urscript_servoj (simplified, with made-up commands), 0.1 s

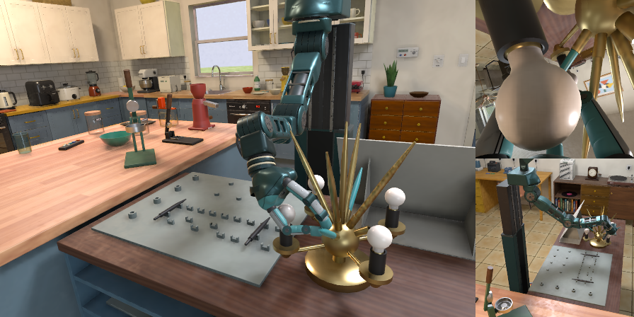R joints -4 48 56 21 -74 -100, 694 210 177, 16 88 -44, -53 46 71, 1, tips 0 -14 149, 5 3 152, -5 3 151. Torso joints 743. Base. Camera 1201 335 481, -82 -48 -31, -49 87 -6
servoj([-0.0739, 0.8449, 0.9816, 0.3680, -1.2949, -1.7424])
rq_move(254)
set_thumb([0.000, -0.014, 0.149])
set_index([0.005, 0.003, 0.152])
set_middle([-0.005, 0.003, 0.151])
set_torso([0.743])
set_base([0.000, 0.000, 0.0000])

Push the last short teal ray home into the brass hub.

servoj([-0.0757, 0.8456, 0.9691, 0.3710, -1.2947, -1.7503])
rq_move(212)
set_thumb([0.000, 0.005, 0.138])
set_index([-0.022, -0.012, 0.127])
set_middle([0.020, -0.012, 0.127])
set_base([0.000, 0.000, -0.0005])
